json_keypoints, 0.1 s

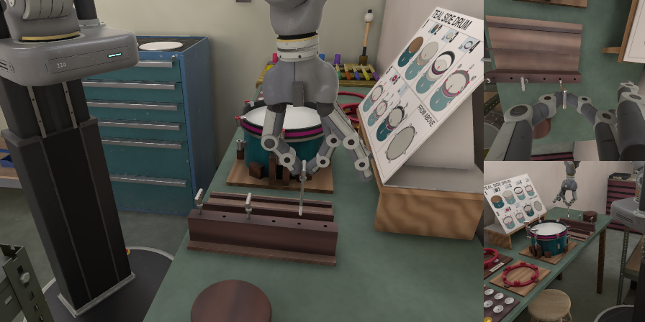R 680 114 185, 9 6 -99, 85 51 11, 2, tips 0 -14 175, 30 103 174, 0 11 177, -30 95 176. Base. Camera 954 -342 468, -59 65 -47, 75 66 -2
{"arm": {"points": [669.1, 107.8, 304.1, 670.8, 108.8, 183.6, 689.2, 119.9, 185.9], "thumb": [0.0, -13.6, 175.3], "index": [30.3, 102.7, 173.6], "middle": [0.0, 11.3, 177.5], "ring": [-30.3, 94.9, 176.4]}, "base": [0.0, 0.0, 0.000]}

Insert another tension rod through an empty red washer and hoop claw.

{"arm": {"points": [665.9, 110.3, 305.9, 668.2, 111.8, 185.5, 685.3, 122.1, 187.6], "thumb": [0.0, -0.6, 169.9], "index": [30.3, 108.7, 169.7], "middle": [0.0, -8.1, 168.4], "ring": [-30.3, 94.8, 176.5]}, "base": [-0.1, 0.0, 0.000]}
